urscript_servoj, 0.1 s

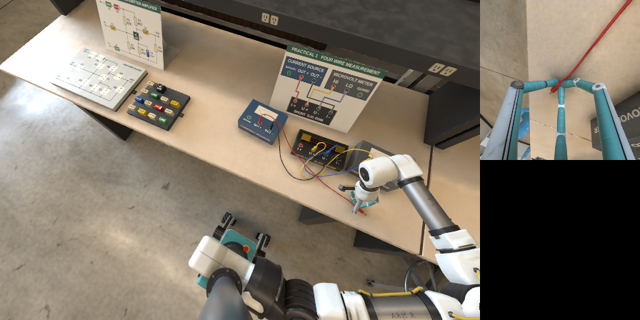R joints 131 57 -123 103 -88 99 -131, 494 -373 11, -10 -36 -93, 98 -18 -4, 5, tips 0 -11 198, 5 6 196, -5 7 197. Torso joints 233. Base. Camera 159 20 849, 32 18 -93, 48 -88 0
servoj([2.2785, 1.0004, -2.1547, 1.7947, -1.5359, 1.7292, -2.2783])
rq_move(247)
set_thumb([0.000, -0.011, 0.198])
set_index([0.005, 0.006, 0.196])
set_middle([-0.005, 0.007, 0.197])
set_torso([0.233])
set_base([0.000, 0.000, 0.0000])

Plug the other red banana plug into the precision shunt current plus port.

servoj([2.2765, 1.0017, -2.1563, 1.7952, -1.5380, 1.7268, -2.2785])
rq_move(238)
set_thumb([0.000, 0.008, 0.191])
set_index([-0.012, -0.009, 0.188])
set_middle([0.009, -0.010, 0.189])
